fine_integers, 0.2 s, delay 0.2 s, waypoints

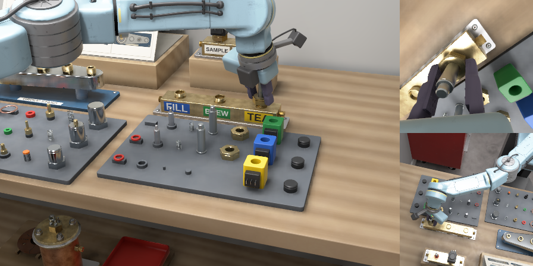R 665 -480 61, 29 -13 -95, -45 -89 -1, 30. Camera -237 -680 496, 82 31 -49, 34 -94 -3
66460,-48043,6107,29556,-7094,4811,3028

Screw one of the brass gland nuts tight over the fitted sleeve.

66227,-47886,5907,28115,-10590,4599,2063
